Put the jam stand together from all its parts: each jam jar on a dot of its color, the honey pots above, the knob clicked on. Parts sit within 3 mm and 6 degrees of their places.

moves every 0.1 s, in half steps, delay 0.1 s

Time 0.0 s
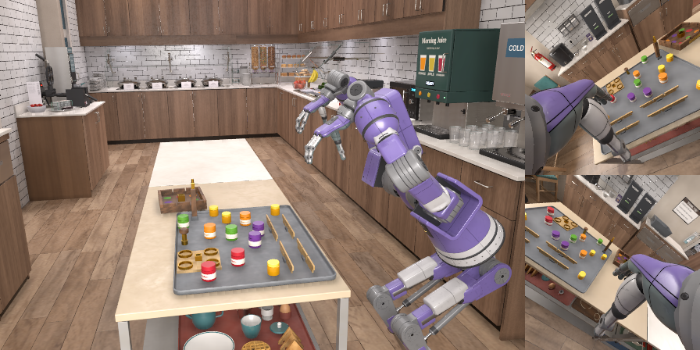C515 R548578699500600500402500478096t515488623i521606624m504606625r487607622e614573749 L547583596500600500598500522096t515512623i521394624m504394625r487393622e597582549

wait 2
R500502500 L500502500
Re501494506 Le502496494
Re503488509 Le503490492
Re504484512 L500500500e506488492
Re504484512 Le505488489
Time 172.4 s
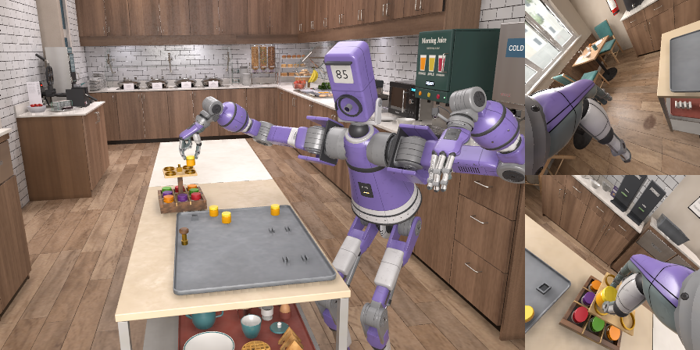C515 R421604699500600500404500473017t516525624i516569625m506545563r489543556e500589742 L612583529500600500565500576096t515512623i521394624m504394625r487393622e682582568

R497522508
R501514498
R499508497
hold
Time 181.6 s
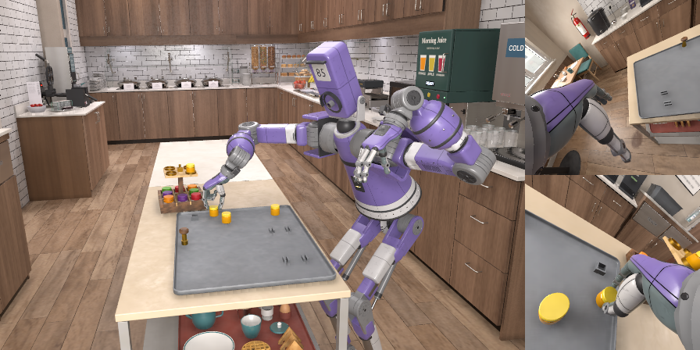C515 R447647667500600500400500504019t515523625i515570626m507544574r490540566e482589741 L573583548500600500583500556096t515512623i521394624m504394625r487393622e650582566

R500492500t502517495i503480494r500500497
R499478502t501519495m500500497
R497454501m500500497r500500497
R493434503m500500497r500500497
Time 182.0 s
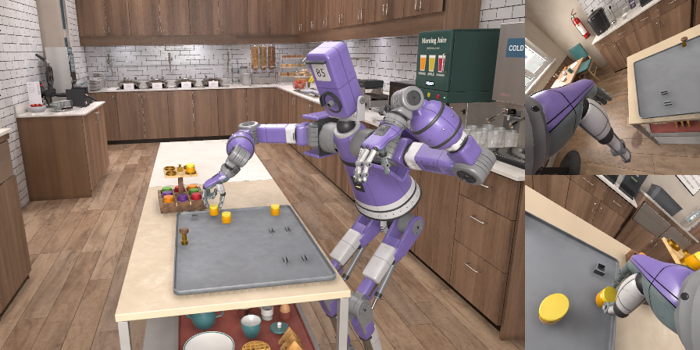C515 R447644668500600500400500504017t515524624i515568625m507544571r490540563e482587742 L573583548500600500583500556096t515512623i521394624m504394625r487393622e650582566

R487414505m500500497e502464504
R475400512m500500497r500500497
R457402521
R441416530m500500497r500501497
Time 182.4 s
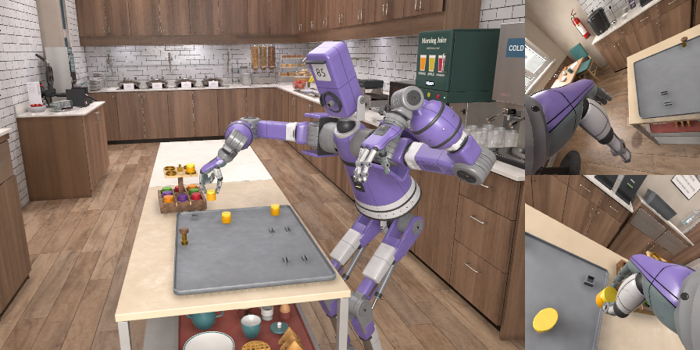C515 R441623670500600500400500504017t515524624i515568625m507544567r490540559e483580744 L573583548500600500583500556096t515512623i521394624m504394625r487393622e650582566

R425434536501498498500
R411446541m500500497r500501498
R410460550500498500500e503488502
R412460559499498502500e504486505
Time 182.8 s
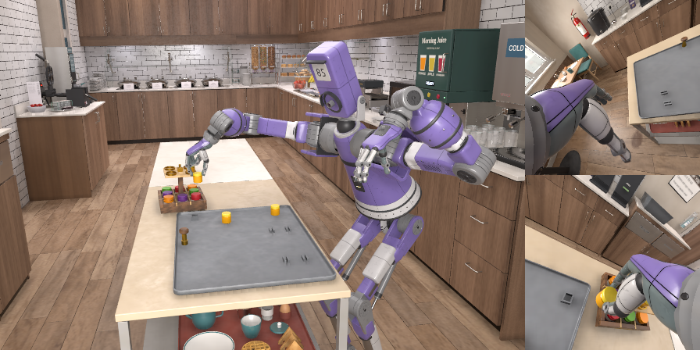C515 R424611679501600500400501503017t515524624i515568625m507544564r490541557e483577744 L573583548500600500583500556096t515512623i521394624m504394625r487393622e650582566

R418462567501496503500t502519495m500501499r500501499e506488509
R426462573
R432464582
R439464587499498502500
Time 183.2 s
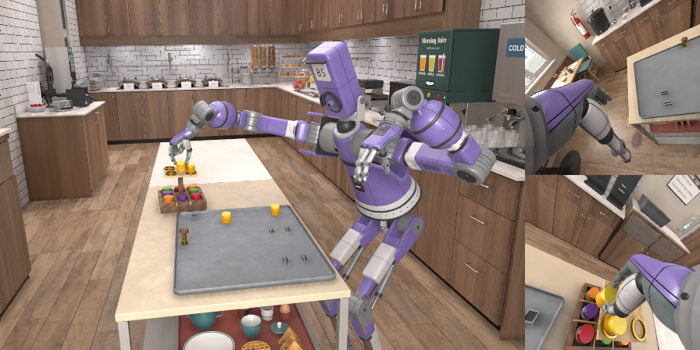C515 R410604692501600500400501501017t515524624i515568625m507545563r490542556e484575745 L573583548500600500583500556096t515512623i521394624m504394625r487393622e650582566

R442472589
R448486583501498503500
R464512560502498501500
R478532536
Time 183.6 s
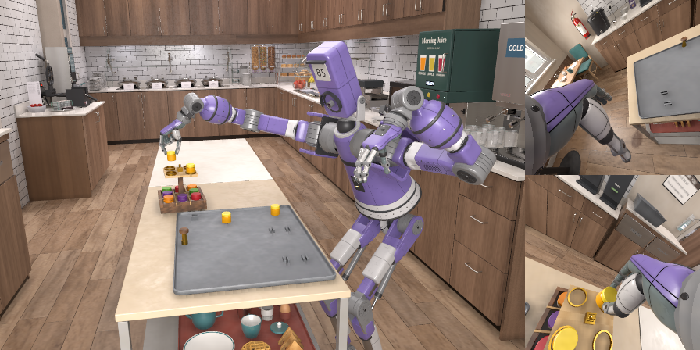C515 R398600710500600500400500499017t515524624i515568625m507545563r490542556e484575746 L573583548500600500583500556096t515512623i521394624m504394625r487393622e650582566

R490534515
R497524505
R500514500
R500508500
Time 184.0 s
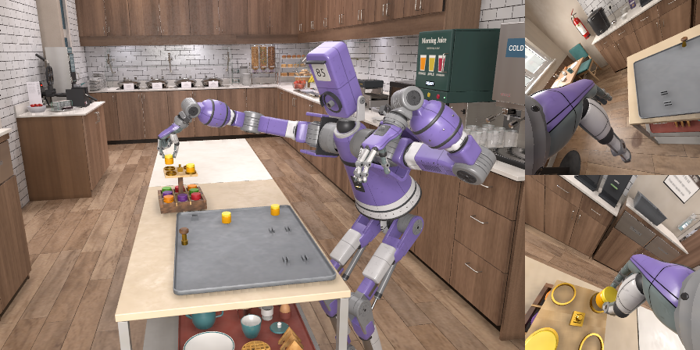C515 R396606713500600500400500499017t515524624i515568625m507545563r490542556e485577747 L573583548500600500583500556096t515512623i521394624m504394625r487393622e650582566

R500504500
hold
hold
R500506500499500502500
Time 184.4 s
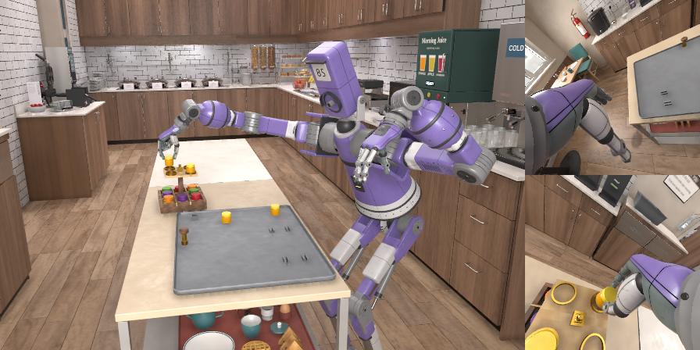C515 R396607713500600500400500499017t515524624i515568625m507545563r490542556e485578747 L573583548500600500583500556096t515512623i521394624m504394625r487393622e650582566

R500510500
R500514500499500502500e504498508 Le499500502
R501514498
R500512500
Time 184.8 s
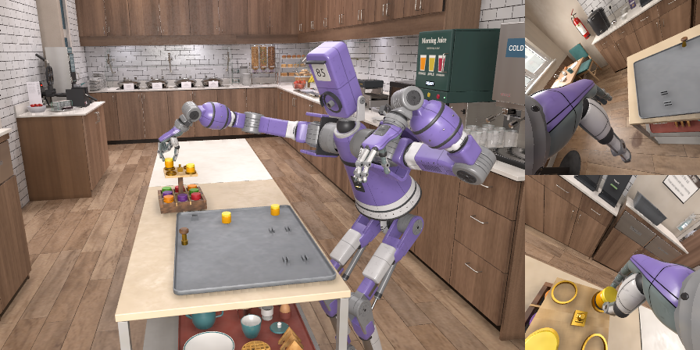C515 R396609713499600500400499499017t515524624i515568625m507545563r490542556e485578749 L573583548500600500583500556096t515512623i521394624m504394625r487393622e650582566

R500512500t502514497i502486497r500501500
R500508500t500505499i500495499r500501500
Rt500499500i500501500r500499500
Rt500499500r500499500
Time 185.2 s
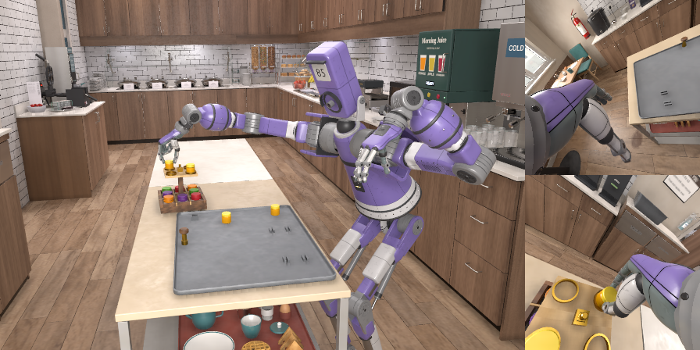C515 R396611713499600500400499499019t515523624i515569625m507545563r490543556e485578749 L573583548500600500583500556096t515512623i521394624m504394625r487393622e650582566

Rt500498500i501501500
Rt500498500i500502500
Rt500496500i500504500
Rt500497500
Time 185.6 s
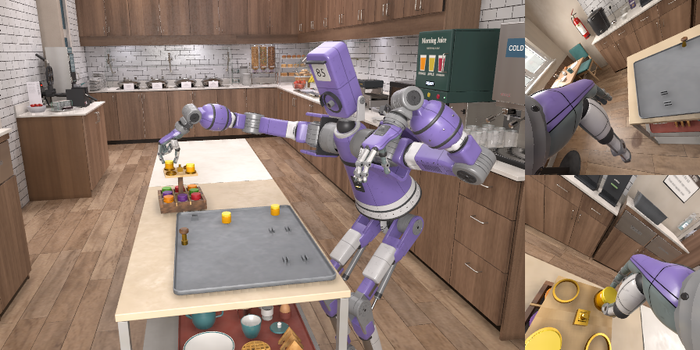C515 R396611713499600500400499499023t515520624i515572625m507545563r490542556e485578749 L573583548500600500583500556096t515512623i521394624m504394625r487393622e650582566

hold
Rm500500502r500500502
Ri500501500m500499506r500499505
R500490500m500498507r500498506
R501478498t500498500i500503500m500499507r500498506
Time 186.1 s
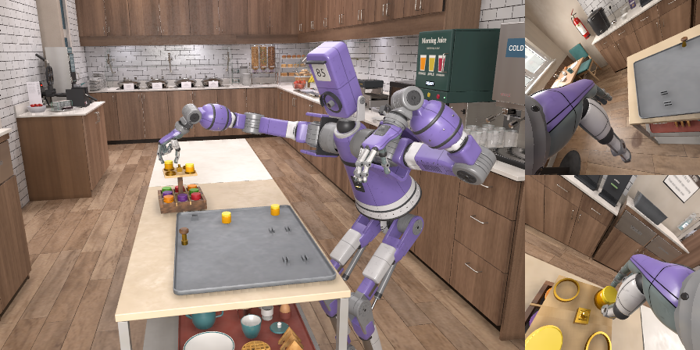C515 R396611713499600500400499499026t515518624i515574625m507544567r490541559e485578749 L573583548500600500583500556096t515512623i521394624m504394625r487393622e650582566

R508460488m499500506r500499505
R518454474r500500504
R535472444
R551498421500502500500m500500501
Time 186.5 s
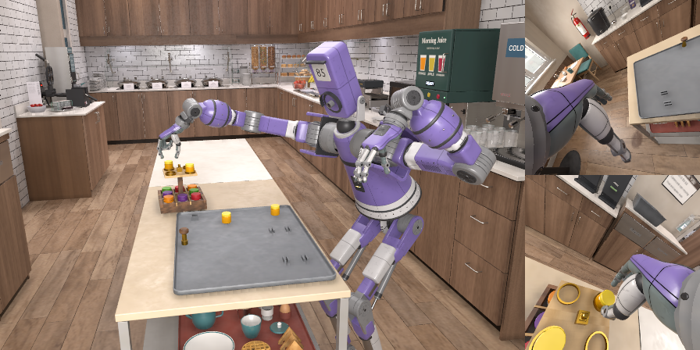C515 R400603707499600499400499499029t515517624i515577625m506543574r490540566e485576748 L573583548500600500583500556096t515512623i521394624m504394625r487393622e650582566

R559520410
R559530410e493502488
R561534413499502497500e493500486
R565534419e491500482
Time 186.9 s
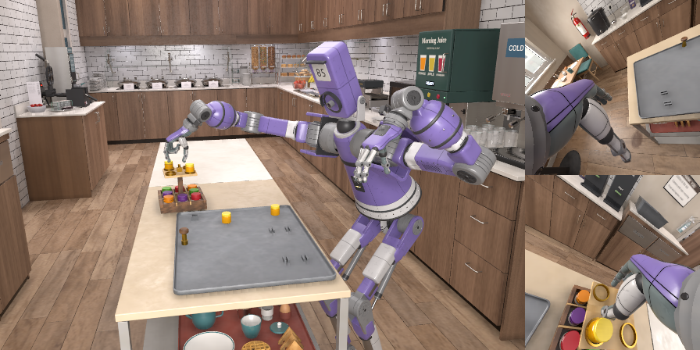C515 R411607690499600500400499500029t515517624i515577625m506543574r490540566e484577746 L573583548500600500583500556096t515512623i521394624m504394625r487393622e650582566

R568536421
R572536423501502498500
R576534424
R580534429
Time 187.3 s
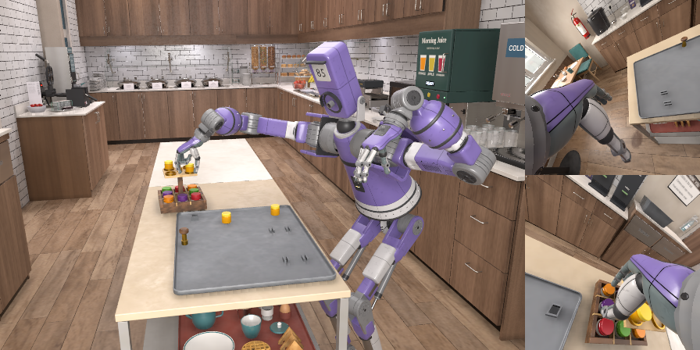C515 R426615674499600500400499502029t515517624i515577625m506543574r490540566e482578741 L573583548500600500583500556096t515512623i521394624m504394625r487393622e650582566

R581534434498502499500e486500467
R583536438
R587534440501502498500
R586538445
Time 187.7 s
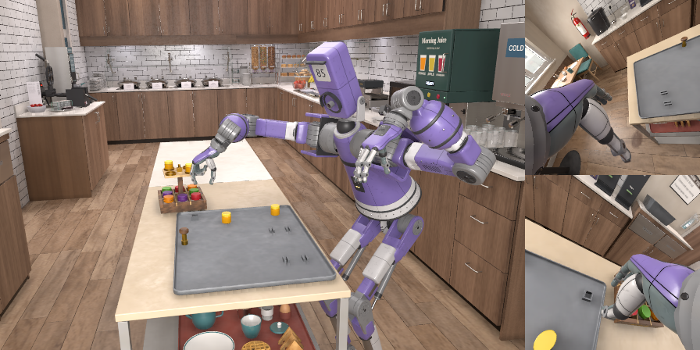C515 R444622660499600499400499503029t515517624i515577625m506543574r490540566e479579733 L573583548500600500583500556096t515512623i521394624m504394625r487393622e650582566

R579544447
R571552456e489516452
R546554471e494516467
R526552484e496518481
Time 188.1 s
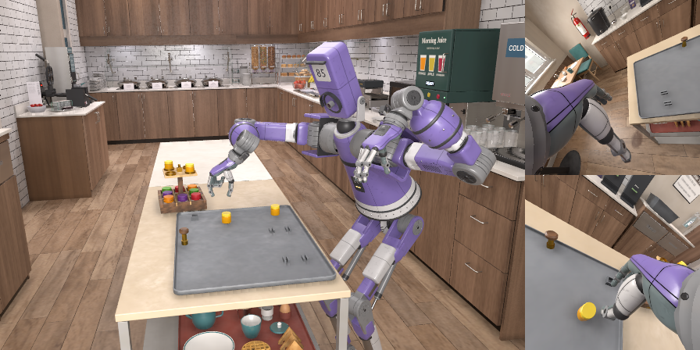C515 R460633650499600500400499504029t515517624i515577625m506543574r490540566e477583724 L573583548500600500583500556096t515512623i521394624m504394625r487393622e650582566

R509542494
R503526499
R500512500
R500506500
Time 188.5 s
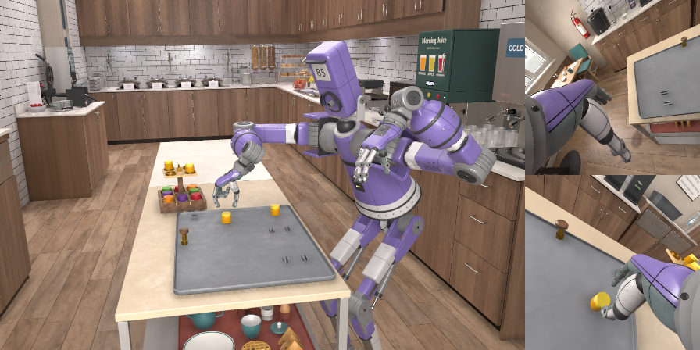C515 R461639649500600500400500503029t515517624i515577625m506543574r490540566e476585723 L573583548500600500583500556096t515512623i521394624m504394625r487393622e650582566

R500502500500502500500
hold
hold
R497506501
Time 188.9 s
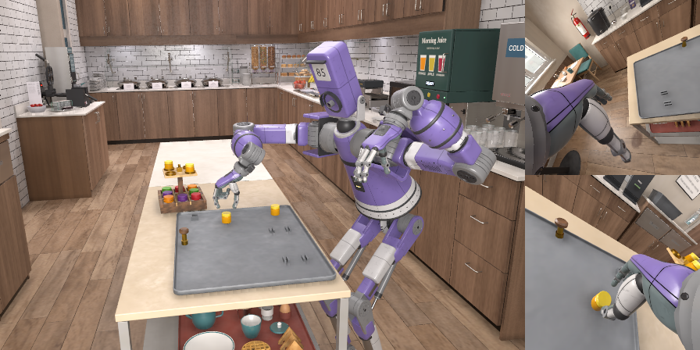C515 R461640649500600500400500504029t515517624i515577625m506543574r490540566e476586723 L573583548500600500583500556096t515512623i521394624m504394625r487393622e650582566

R497516501
R499528502
R500534500t500503500i500497500
R500530500t500505500i500495500
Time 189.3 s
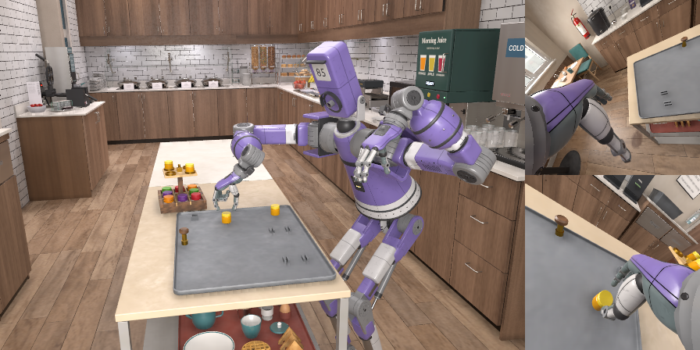C515 R461644649500600500400500504029t515517624i515577625m506543574r490540566e477588723 L573583548500600500583500556096t515512623i521394624m504394625r487393622e650582566

R500522500i500495500
Rt500504500i500495500
R500502500498500499500t500504500i500495500
Ri500495500
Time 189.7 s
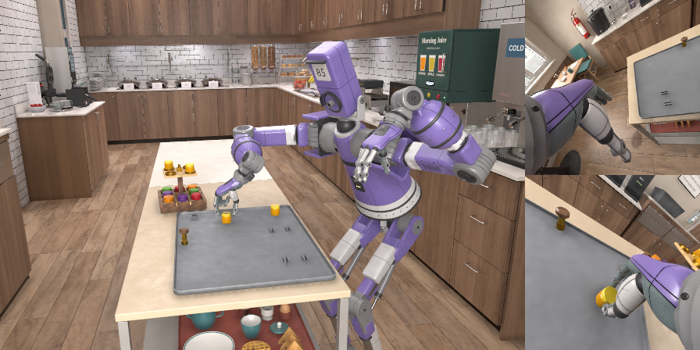C515 R461647649500600500400500504020t515522624i515571626m506543574r490540566e477590723 L573583548500600500583500556096t515512623i521394624m504394625r487393622e650582566

Rt500504500i500494500
Ri500495499
R500490500t501511498i501489497m500500498r500500498
R498478503t501518495i502482494m500500497r500500497
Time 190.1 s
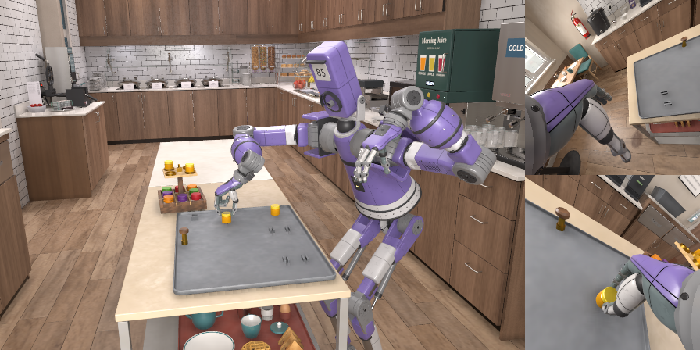C515 R461647649501600500400501504018t515523625i515568626m506543574r490540566e477589723 L573583548500600500583500556096t515512623i521394624m504394625r487393622e650582566

R484460513t501519495m500500497
R466446525t501520495i502482495m500500497r500500497e504468529
R447440539500498500500i503482495m500500497r500500497
R431438552t502520495m500500497
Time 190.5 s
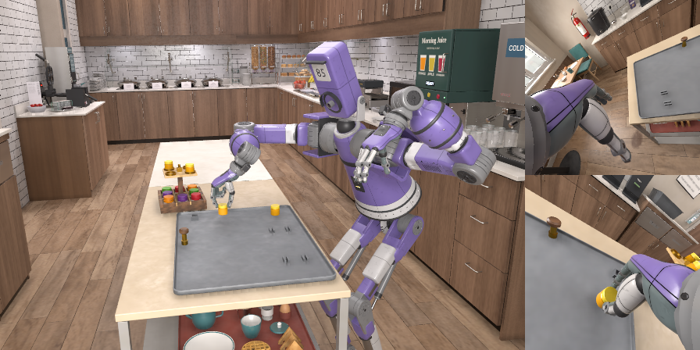C515 R455637654500600500400500504017t515524624i515568625m506543570r490540561e478584729 L573583548500600500583500556096t515512623i521394624m504394625r487393622e650582566

R421440560500496500500m500500497r500500497
R417442562
R417444562m500500497r500501497e517480546
R420444561499498502500e514478533
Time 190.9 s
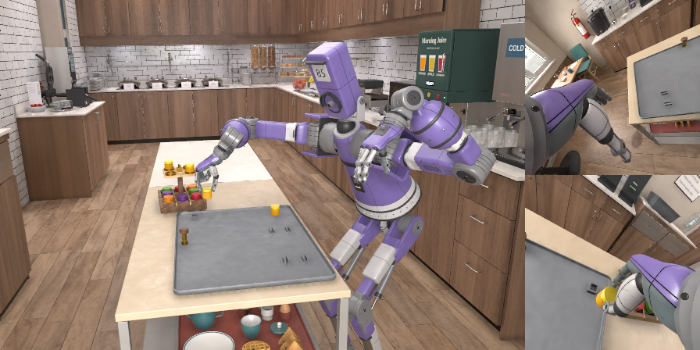C515 R437624667501600500400501502017t515524624i516568625m506543566r490541558e481580740 L573583548500600500583500556096t515512623i521394624m504394625r487393622e650582566

R421446560m500500497r500501498
R421446560502498501500
R417442562502498501500
R421446560500496500500m500501499r500502499
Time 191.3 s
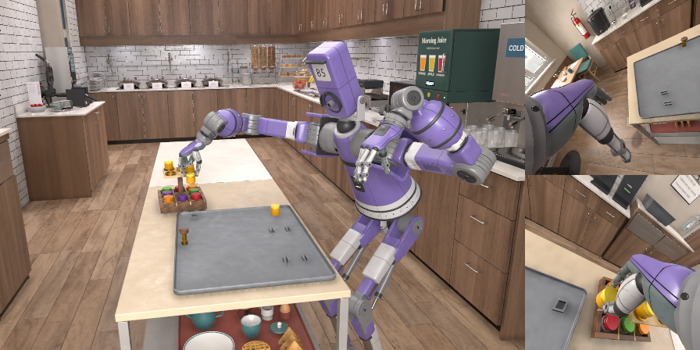C515 R420613679501600500400501500017t515524624i516568625m506543564r490541556e483578744 L573583548500600500583500556096t515512623i521394624m504394625r487393622e650582566

R420448561
R425454558501498503500
R436474548501498503500e498484489
R454496536e499492494
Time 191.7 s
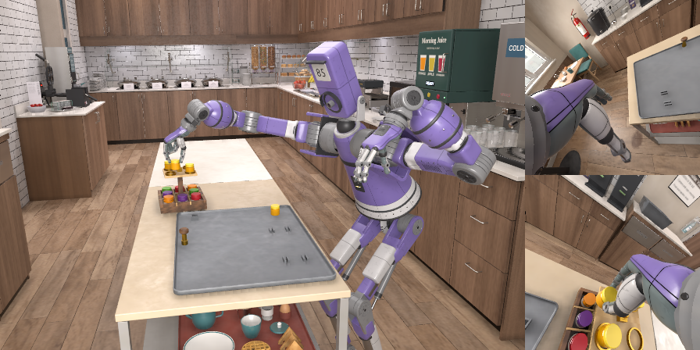C515 R403604692501600500400501498017t515524624i516568625m506544563r490543556e482575742 L573583548500600500583500556096t515512623i521394624m504394625r487393622e650582566

R476512518
R491520506
R498516499
R501508498
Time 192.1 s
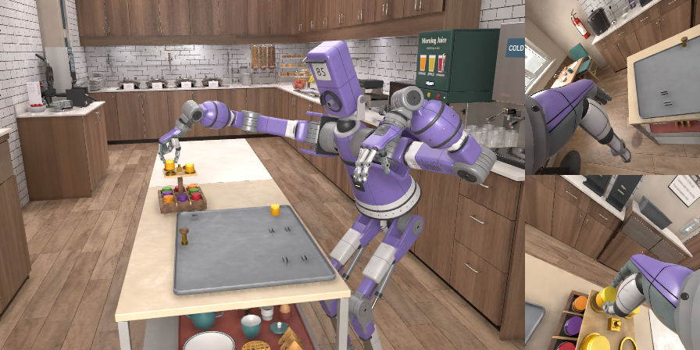C515 R401607694500600500400500498017t515524624i516568625m506544563r490543556e482576742 L573583548500600500583500556096t515512623i521394624m504394625r487393622e651582567

hold
hold
hold
R500504500
R500510500
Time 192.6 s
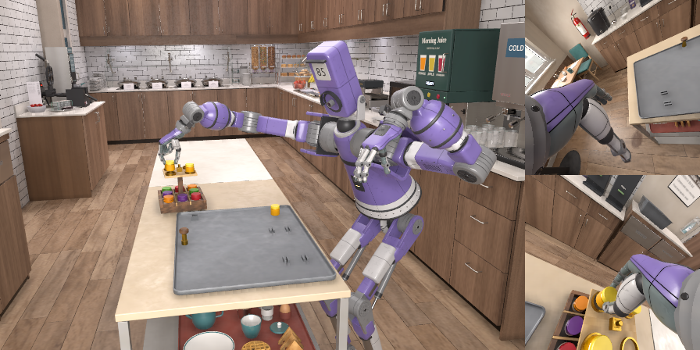C515 R401607694500600500400500498017t515524624i516568625m506544563r490543556e482576742 L573583548500600500583500556096t515512623i521394624m504394625r487393622e651582567

R499514502497500501500
R500516500
R500514500
R500510500t502515496i502486496
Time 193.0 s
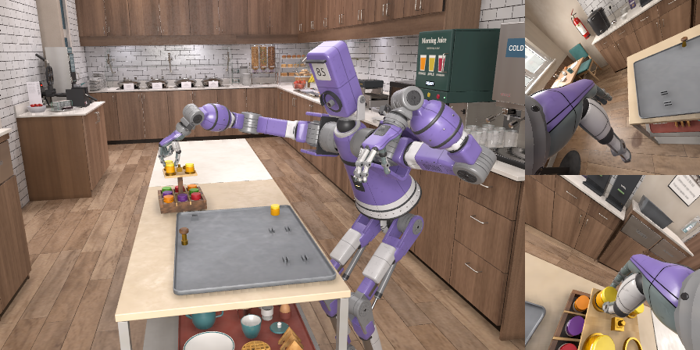C515 R401610693500600499400500498017t515524624i516568625m506544563r490543556e482577743 L573583548500600500583500556096t515512623i521394624m504394625r487393622e651582567

R500506500t501505499i501495499
R500504500t500499500i500501500
Rt500499500i500501500
R500502500t500498500i500502500
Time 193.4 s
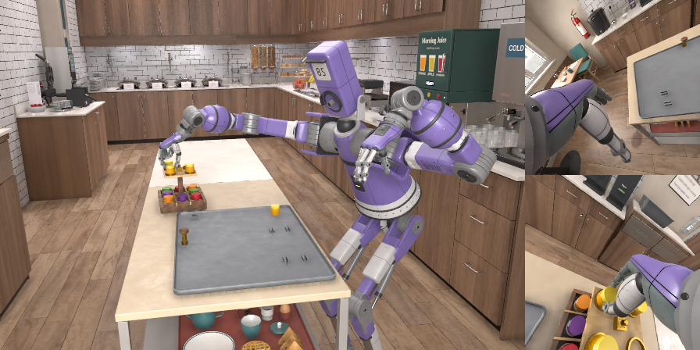C515 R401611693500600499400500498020t515522625i516570626m506544563r490543556e483578743 L573583548500600500583500556096t515512623i521394624m504394625r487393622e651582566

Rt500498500i500502500
Rt500495500i500505500m500500502r500499502
Rt500496500m500499506r500499505
Ri499503500m500498507r500499505
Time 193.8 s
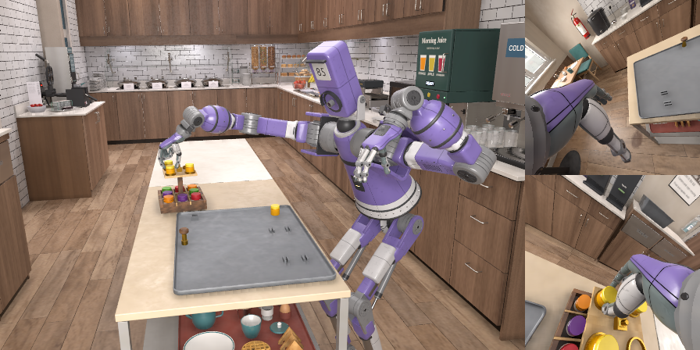C515 R401612693500600499400500498025t515519624i516573626m506544564r490543557e483578743 L573583548500600500583500556096t515512623i521394624m504394625r487393622e651582566

R500496500m500499507r500499505
R500488500m500500505r500499505
R503474499t500499500i500502500m500501504r500499504
R515458496r500499503
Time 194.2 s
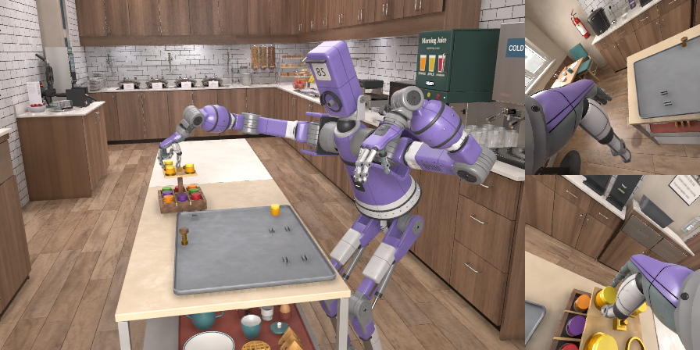C515 R401610694500600499400500498026t515518624i515575626m506543572r490541563e482577743 L573583548500600500583500556096t515512623i521394624m504394625r487393622e651582566

R530452491500498500500r500499502
R546468490500490500500
R550490490501480498500
R542502492501470498500
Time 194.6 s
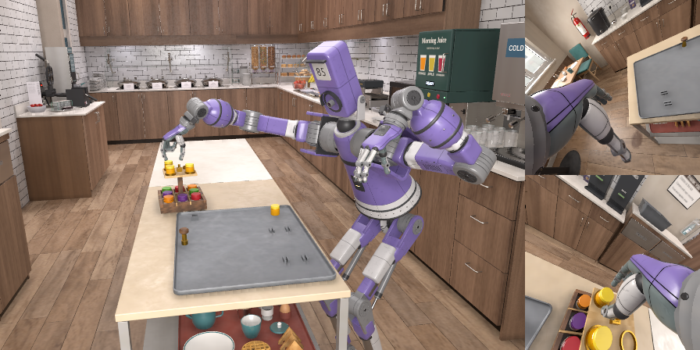C515 R408603692499600499400499493028t515517624i515577626m506544574r490540566e485576747 L573583548500600500583500556096t515512623i521394624m504394625r487393622e651582566

R533506491500464500500
R533510491500462500500
R543512490500462500500
R552516487498460499500
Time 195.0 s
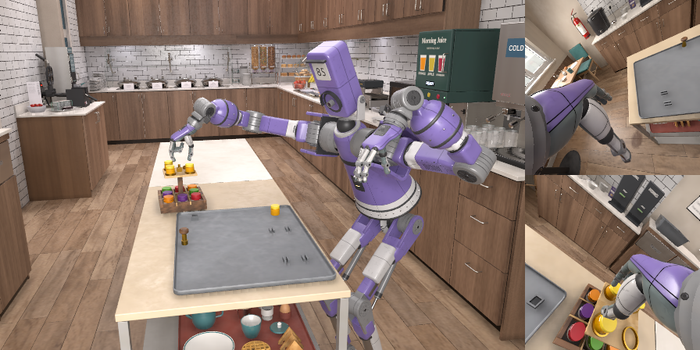C515 R418604690499600500407499464028t515517624i515577626m506544574r490540566e488578753 L573583548500600500583500556096t515512623i521394624m504394625r487393622e651582566

R558518486498460499500
R561518486501462498500
R563520485501462498500
R562520484498462499500
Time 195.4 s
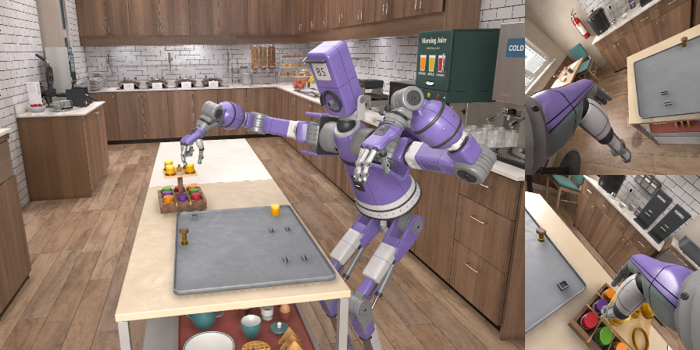C515 R429608687500600500418500442028t515517624i515577626m506544574r490540566e492580760 L573583548500600500583500556096t515512623i521394624m504394625r487393622e651582567

R562520487498462499500
R561518486500462500500
R561520486501462498500
R561520486499462497500
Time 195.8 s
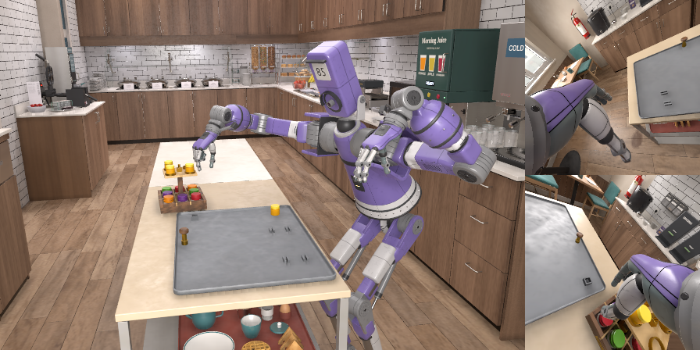C515 R442612684499600500438499422028t515517624i515577626m506544574r490540566e496582765 L573583548500600500583500556096t515512623i521394624m504394625r487393622e651582567

R561520486498460499500
R562520487500460500500
R563518485501462498500
R562518484501462498500
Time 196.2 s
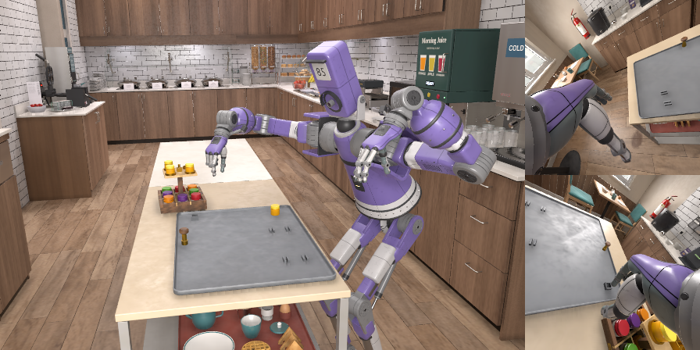C515 R457616681500600500465500406028t515517624i515577626m506544574r490540566e499583767 L573583548500600500583500556096t515512623i521394624m504394625r487393622e651582567

R561520486498462499500
R561520486498462499500
R562520487501462498500
R563520485501460498500
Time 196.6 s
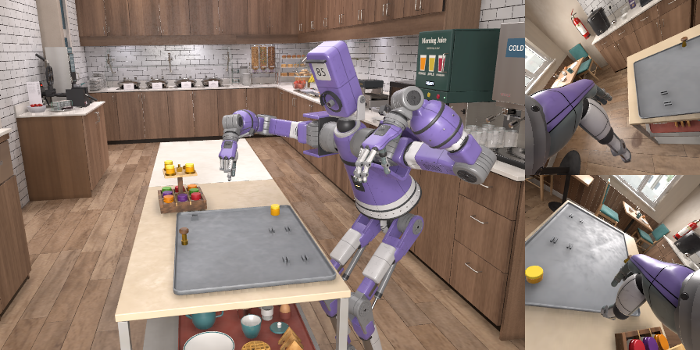C515 R468620678500600499489499401028t515517624i515577626m506544574r490540566e499584768 L573583548500600500583500556096t515512623i521394624m504394625r487393622e651582567

R562520484500462500500
R561520486500462500500
R562518484500462500500
R562520484499462497500
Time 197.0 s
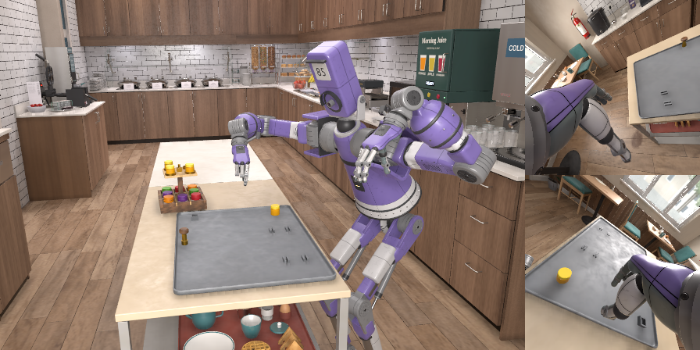C515 R481624675500600500518500402028t515517624i515577626m506544574r490540566e498584767 L573583548500600500583500556096t515512623i521394624m504394625r487393622e651582566

R561520486500462500500e486496485 Le500502500
R558518486500460500500
R549514488500462500500
R543516490501462498500
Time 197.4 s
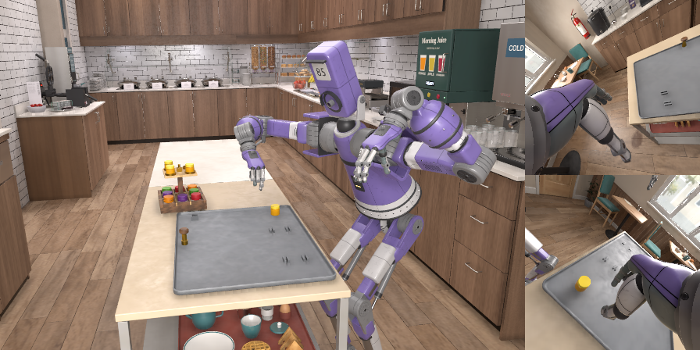C515 R495628671500600500548500412028t515517624i515577626m506544574r490540566e495584763 L573583548500600500583500556096t515512623i521394624m504394625r487393622e650582566

R537514491501464498500
R538516490500468500500
R540522491500476500500
R540532491
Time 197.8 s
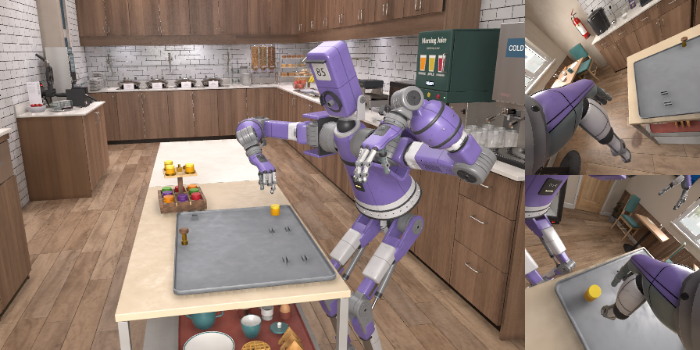C515 R503632669500600500567500425028t515517624i515577626m506544574r490540566e491586758 L573583548500600500583500556096t515512623i521394624m504394625r487393622e650582566

R532536493498496499500
R518532495
R506522499500500500500
R500512500
